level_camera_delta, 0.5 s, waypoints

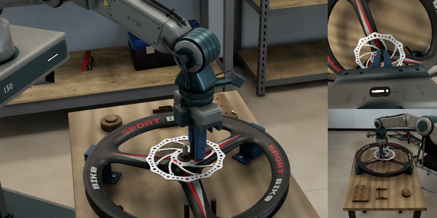R 40 637 923, -1 100 0, 46 0 -89, 8. Camera 745, -2 50 86, 100 5 0

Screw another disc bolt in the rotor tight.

R500499500499616500514
